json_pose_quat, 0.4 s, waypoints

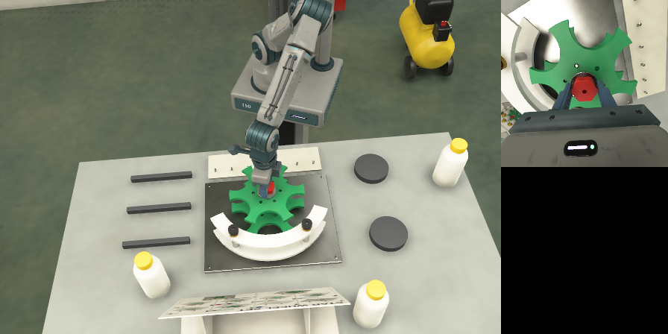R 563 148 126, 0 1 -100, -99 -10 0, 47. Base. Camera 1307 450 1259, -56 -26 -79, -34 94 -7
{"arm": {"position": [0.563, 0.148, 0.126], "rotation": [0.001, -0.742, 0.671, 0.003], "gripper": 0.047}, "base": [0.000, 0.000, 0.000]}

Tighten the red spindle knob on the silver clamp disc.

{"arm": {"position": [0.562, 0.149, 0.126], "rotation": [-0.003, -0.562, 0.827, 0.001], "gripper": 0.037}}
